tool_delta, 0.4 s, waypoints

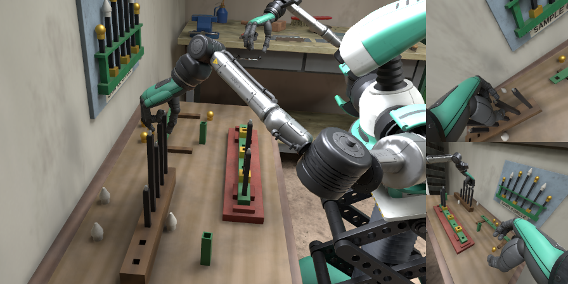R 174 337 1320, -5 91 -42, -87 -24 -42, 43, tips 15 18 124, 24 75 126, 6 76 125, -10 41 66, -21 39 60. L -104 393 777, 0 100 5, 100 0 -6, 13, tips 15 -27 125, 15 -67 125, 6 -43 74, -10 -40 66, -22 -39 59. Base. Camera 615, 2 48 88, 100 -5 0

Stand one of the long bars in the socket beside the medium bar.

R500500500500500500501t500500500i500500500m500501500r500500500l500500500 L499500539500500500491t500493499i500504500m500500500r500500500l500500500 B500500500
